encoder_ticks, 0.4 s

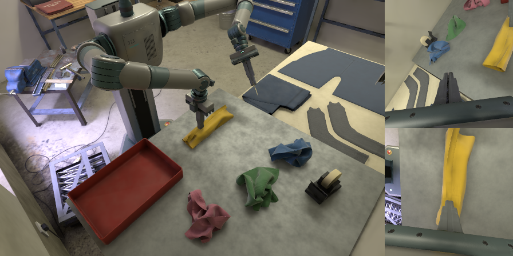R joints 111 17 -120 103 -74 64 -12, 571 -48 58, 0 0 -100, 100 -3 0, 0. L joints 104 68 -107 131 -131 46 23, 629 257 162, 72 -34 -61, -66 -61 -44, 2. Torso joints 658. Base. Camera 1131 -593 887, -51 45 -73, 70 71 -5
3310,2247,687,3223,1203,2775,1916,0,3234,2820,826,3542,560,2571,2312,2,658,0,0,2048

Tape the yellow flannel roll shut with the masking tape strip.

3309,2247,686,3222,1202,2774,1917,0,3189,2793,825,3589,431,2547,2262,0,659,0,0,2048
